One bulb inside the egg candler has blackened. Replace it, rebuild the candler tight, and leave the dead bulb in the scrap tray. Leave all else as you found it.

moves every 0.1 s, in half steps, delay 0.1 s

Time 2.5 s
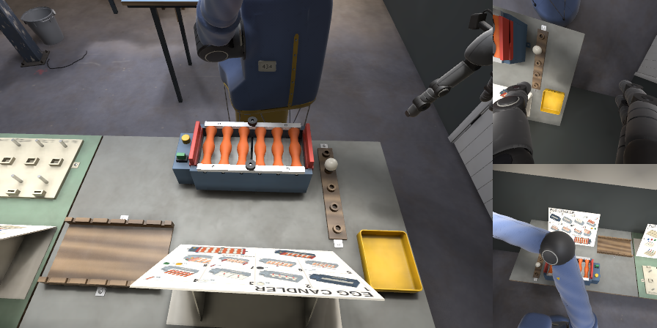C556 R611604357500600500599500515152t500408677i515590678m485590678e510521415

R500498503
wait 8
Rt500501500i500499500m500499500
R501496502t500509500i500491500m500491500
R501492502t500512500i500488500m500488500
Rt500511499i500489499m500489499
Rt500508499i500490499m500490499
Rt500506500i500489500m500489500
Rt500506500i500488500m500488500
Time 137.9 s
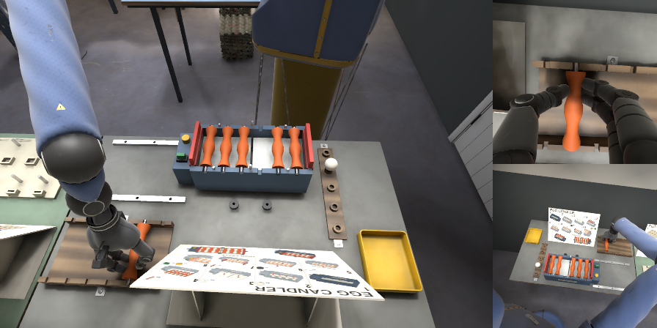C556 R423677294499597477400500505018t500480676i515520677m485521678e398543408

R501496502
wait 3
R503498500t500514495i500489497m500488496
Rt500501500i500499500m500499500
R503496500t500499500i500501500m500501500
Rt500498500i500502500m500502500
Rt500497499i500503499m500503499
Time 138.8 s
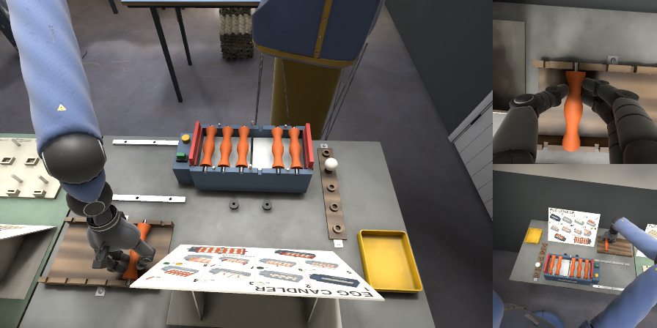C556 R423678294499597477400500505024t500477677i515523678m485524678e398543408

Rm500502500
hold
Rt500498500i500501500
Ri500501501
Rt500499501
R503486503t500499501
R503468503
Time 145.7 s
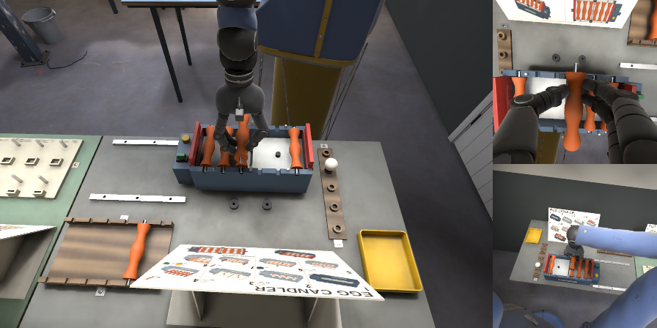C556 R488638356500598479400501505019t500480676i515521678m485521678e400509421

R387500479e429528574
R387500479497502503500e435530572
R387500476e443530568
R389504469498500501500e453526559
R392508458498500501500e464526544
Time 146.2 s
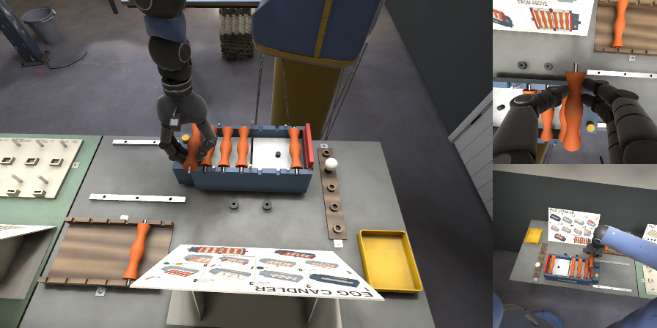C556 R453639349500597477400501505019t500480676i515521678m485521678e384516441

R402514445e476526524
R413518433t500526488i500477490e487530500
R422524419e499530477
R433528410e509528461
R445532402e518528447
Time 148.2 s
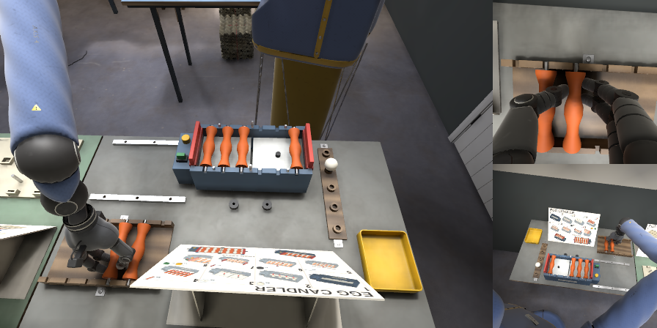C556 R410678294499597476400500506019t500480676i515521678m485521678e394545412

Rt500520492i500482493m500482493
Rt500507498i500494498m500494498
Rt500499500i500501500m500501500
Rt500498500i500502500m500502500
Rt500497500i500503500m500503500
hold
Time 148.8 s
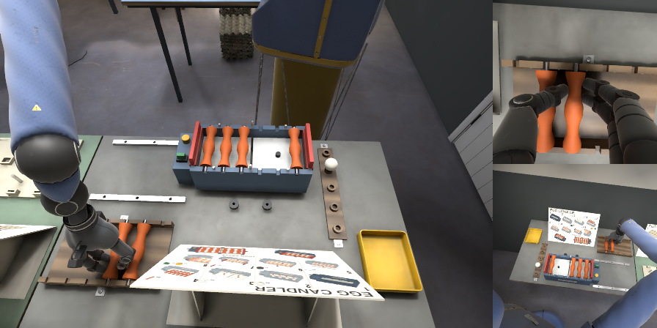C556 R410678294499597476400500506025t500476676i515523678m485524678e394545412

hold
Rt500498500i500501500
hold
hold
R501494502t500499500
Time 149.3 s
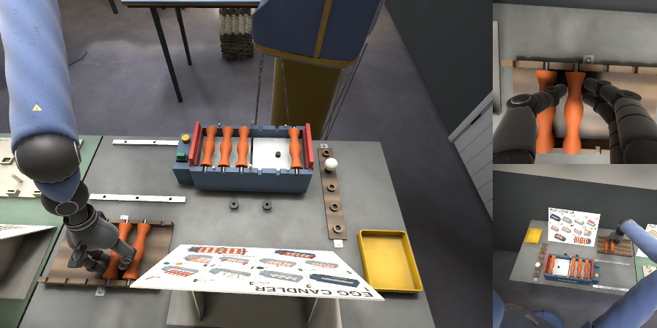C556 R410678294499597476400500506028t500474676i515525678m485525678e394545412

R501478502
R504458505e503478503
R511436519500500497500
R520426538501500492500
R531430566501498486500
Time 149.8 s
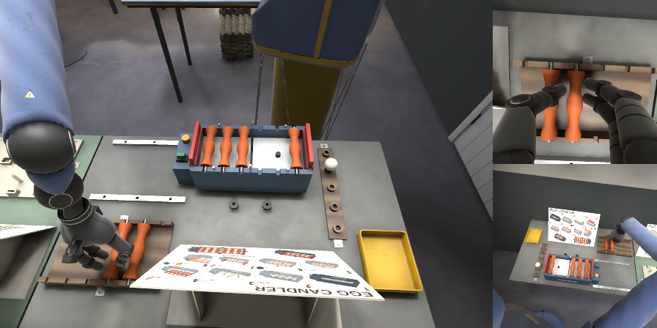C556 R412666298501597476400503506029t500473676i515525678m485525678e391537418

R542442588503498482500
R545448598503498479500
R548448599504498478500
R550448597504498478500e455494586
R551448596504498478500e460496585
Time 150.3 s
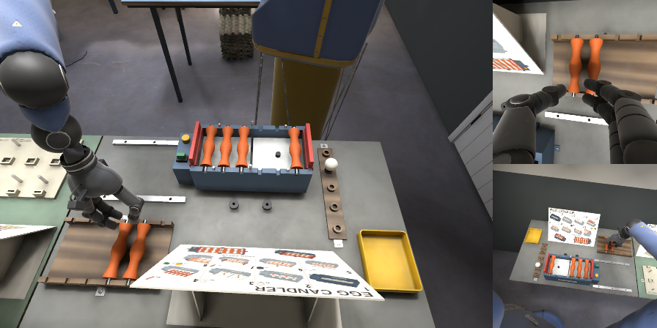C556 R423653321517596477402519505029t500473676i515525678m485525678e377533442

R560452594506498476500e462508581
R569458589505496475500e468514573
R581466578505496475500
R593470568505498475500
R604480556505498475500
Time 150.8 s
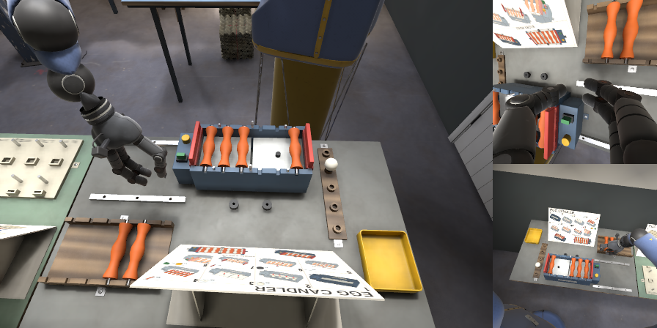C556 R445641346539590479409540504029t500473676i515525678m485525678e369535461

R610488545503496476500e491526511
R615494535503496476500e495526497
R617498528503498476500e497532487
R617500526502498477500e498534483
R619500527502498477500e500536479
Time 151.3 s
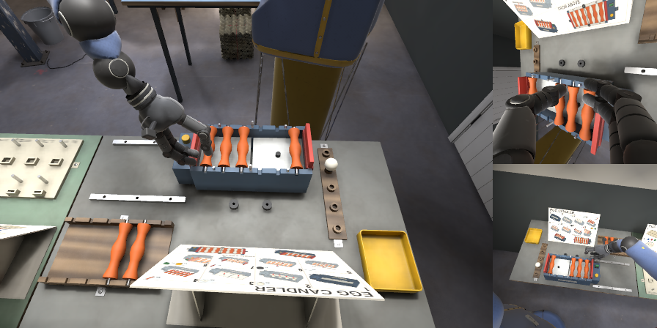C556 R476639355556581482418558503029t500473676i515525678m485525678e368541459

R619500527503498476500e502538475
R620500526502498477500e502540469
R619508524502498477500e505546464
R613516521501498480500e512546455
R600532514501500486500e513546451
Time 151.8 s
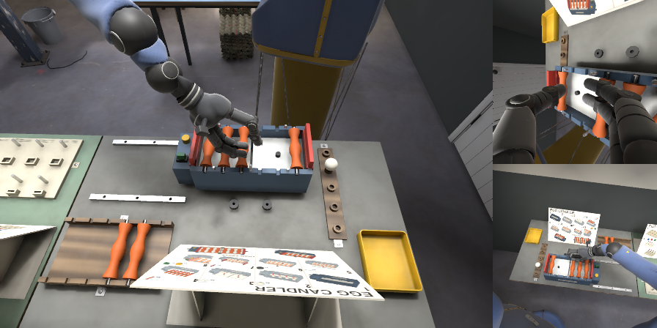C556 R508641361571569485430572503029t500473676i515525678m485525678e371550447

R583546507499500490500
R565550502
R548544501
R534530500
R523520502
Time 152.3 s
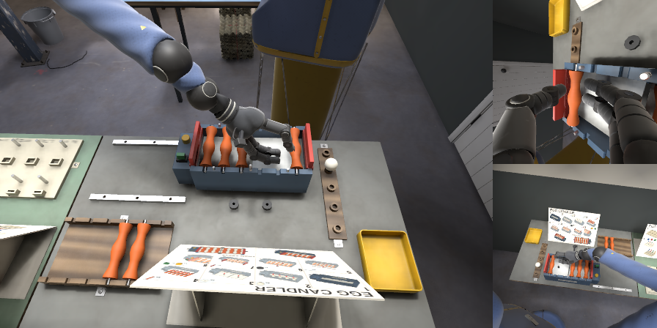C556 R524652361574566485434575503029t500473676i515525678m485525678e376560434

R513510502
R507504502
hold
hold
hold
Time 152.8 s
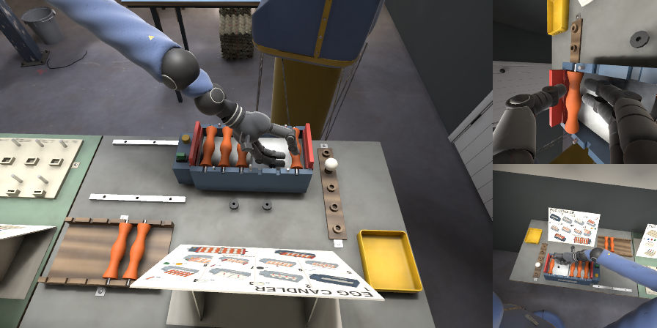C556 R525654361574566485434575503029t500473676i515525678m485525678e377561433

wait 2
R516512500
R530526498e516514473
R531526497e516514473
R524516500498502501500
R513506502
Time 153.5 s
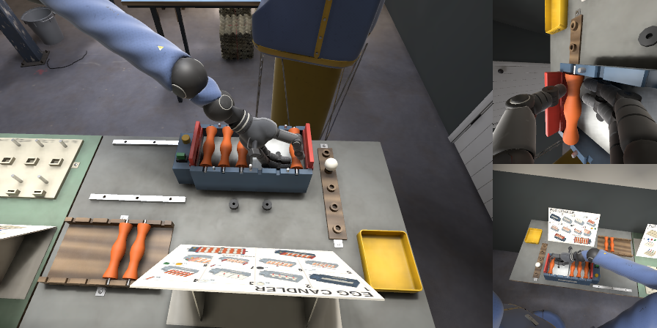C556 R531660361573566484433574503029t500473676i515525678m485525678e380564427

Rm500501500
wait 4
R503500500
hold
hold
Rt500504500i500495499m500497500
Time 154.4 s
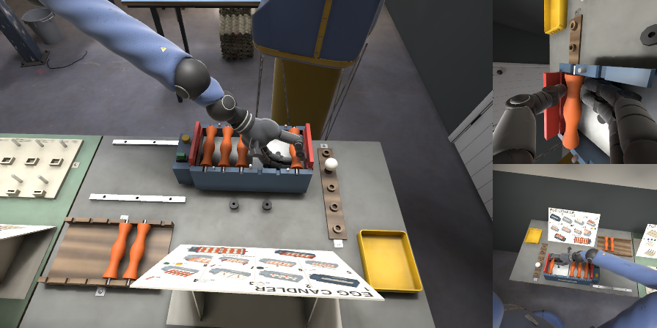C556 R531660361573566484433574503029t500473676i515525678m485524678e380564427

Ri500494499m500496500
Rt500504500i500495500
Rt500499500i500501500m500496500
Ri500501500m500496501
Rm500496501
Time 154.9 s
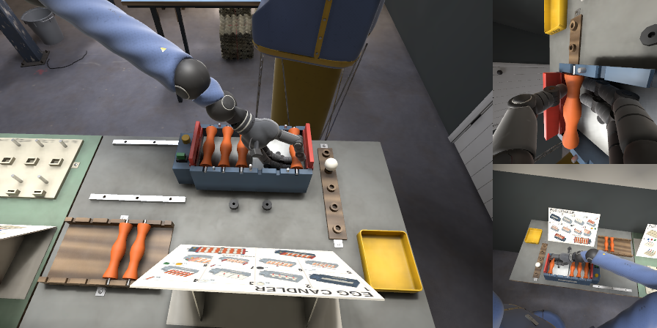C556 R531660361573566484433574503025t500474677i515523678m485520678e380564427

Rt500511496i500491497m500494497
Rt500522492i500483495m500487494
R504496502t500521492i500484495m500486494
R503488500m500486494
R503478500t500519492i500483494m500485494
R498464501t500521491i500482493m500483493
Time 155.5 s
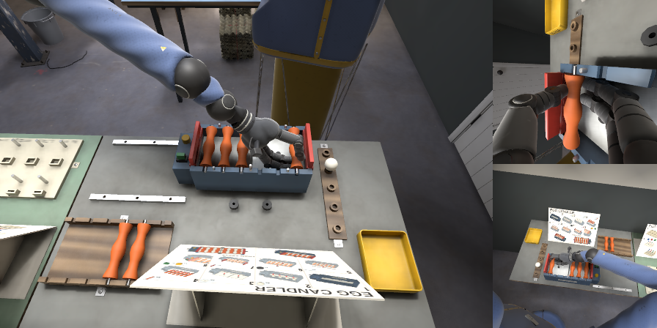C556 R531657361573566484433575503020t500478676i515521678m485519678e380563427

R494454502t500523490i500481492m500482492
R493450501t500525489i500479492m500480491
R494456502t500526488i500478492m500479491
R498470501
hold
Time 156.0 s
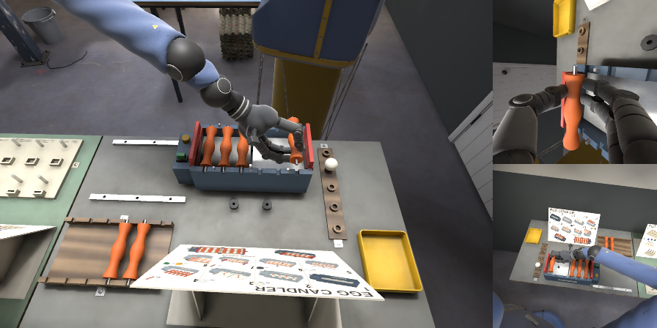C556 R529647361573566484433574503019t500478676i515521678m485519678e378557431

Ri500478491
hold
R501494502
R498472501501500502500e498478507
R492452499503500503500e498462513
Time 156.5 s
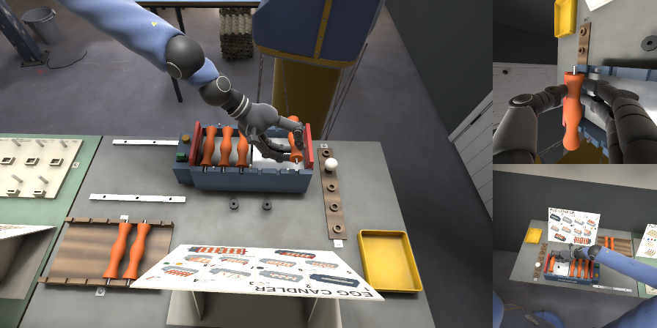C556 R528643361573567484433574504019t500478676i515521678m485519678e378555431

R459452493502500511500e491448526
R423464487500500521500e490440538
R398476483501500528500e487436540
R388492483503500531500e496440532
R384498479502502533500e499444527
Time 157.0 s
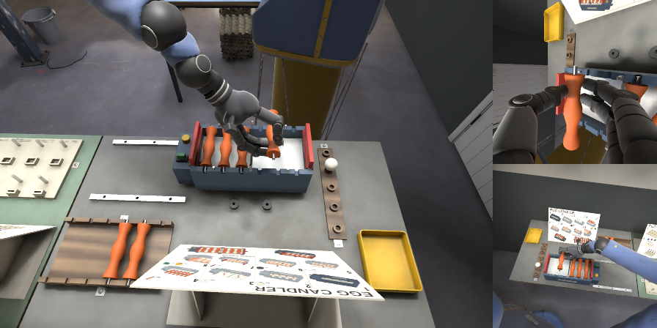C556 R503638357557581484419558504019t500478676i515521678m485519678e376539440

R384500479503502534500e503446521
R384496482503502534500e506450516
R384498482503502534500e509454511
R382498480502500536500e512454505
R382500480502500536500e516458500
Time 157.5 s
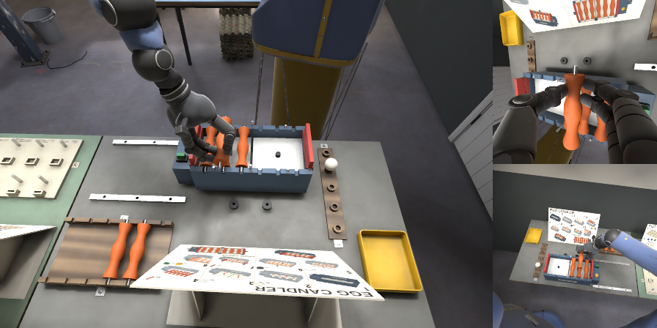C556 R470639352531594485405532506019t500478676i515521678m485519678e377527445

R385500477503502534500e516462494
R387500473502502533500e518468490
R388504465502502530500e518476481
R391510454502500527500e519486473
R398516440501500523500e521496463
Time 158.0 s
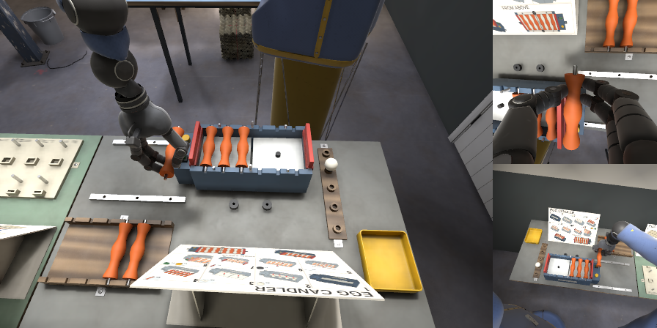C556 R438641342506599487401507507019t500478676i515521678m485519678e381519443

R406522428502500517500e520506456
R415526420500500513500e522514449
R424530412e524522445
R429532408e526530441
R432530406m500478490e529534435
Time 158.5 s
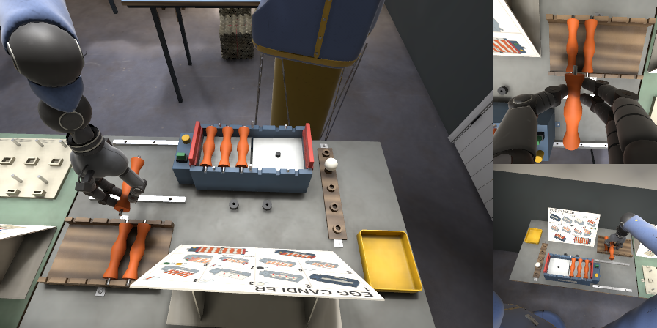C556 R417649321500599488400501507019t500478676i515520677m485519678e388523429

R432532406e533538432
R432534406497498503500e536544429
R437540412e538550430
R445548421
R464562449
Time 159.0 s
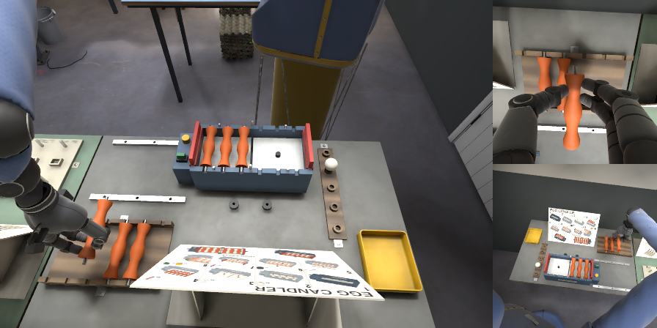C556 R398662295500599488400501506019t500478676i515520677m485519678e398534411

R482570476
R493562492
R500550500
R504538502
R504528502
